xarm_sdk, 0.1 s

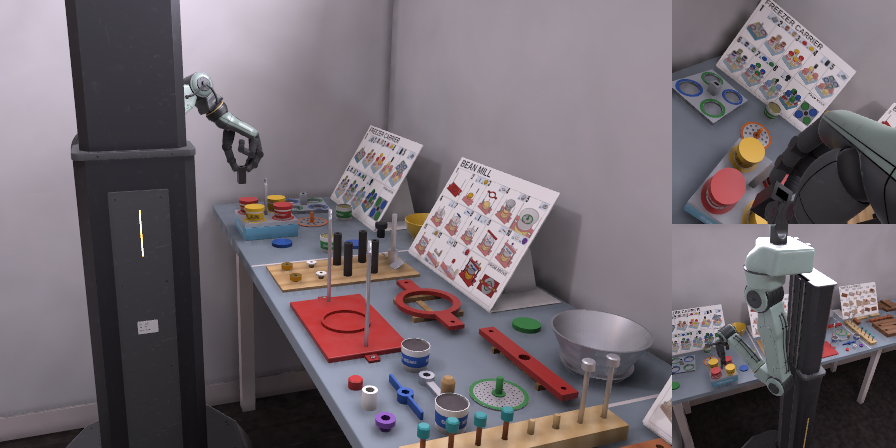R 216 -312 208, 0 0 -100, 0 -100 0, 17, tips 19 37 148, 31 73 150, 8 73 150, -13 51 68. Base. Camera -1629 61 600, 90 -33 -29, -34 -94 2
arm.set_servo_cartesian([216.1, -312.3, 208.2, 180.0, 0.0, -0.1])
arm.set_gripper_position(127)
arm.move_thumb(19.4, 36.7, 148.4)
arm.move_index(31.2, 72.7, 149.9)
arm.move_middle(8.2, 73.3, 149.7)
arm.move_ring(-13.4, 51.3, 67.6)
base.move(0.0, 0.0, 0.0)

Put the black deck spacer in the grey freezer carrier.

arm.set_servo_cartesian([217.7, -316.2, 209.0, 180.0, 0.0, 0.0])
arm.set_gripper_position(21)
arm.move_thumb(21.2, 48.4, 144.7)
arm.move_index(30.0, 65.9, 147.9)
arm.move_middle(7.6, 67.9, 147.5)
arm.move_ring(-13.4, 50.5, 68.1)
